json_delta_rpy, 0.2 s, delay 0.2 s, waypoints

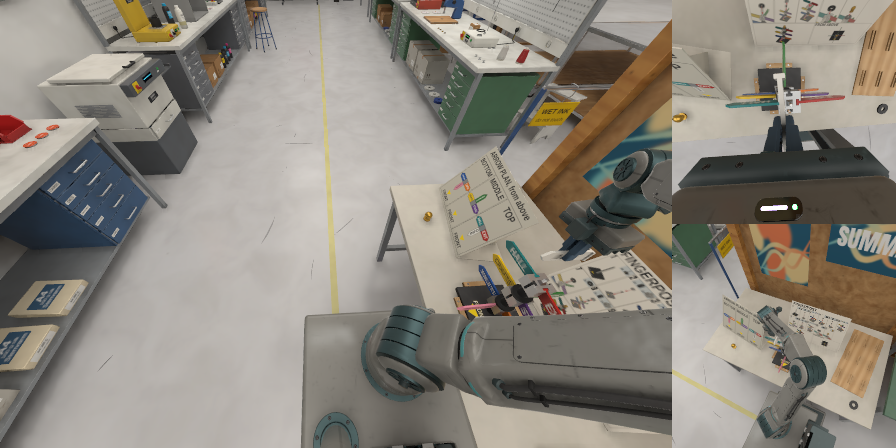R 230 -412 372, -12 -9 -99, -99 -5 12, 5. Base. Camera -3 147 834, 60 -3 -80, -6 -100 0

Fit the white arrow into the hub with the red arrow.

{"arm": {"position": {"x": -24.8, "y": 82.9, "z": -55.9}, "rotation": {"roll": 0.4, "pitch": -0.2, "yaw": 0.2}, "grip": 0.00}}
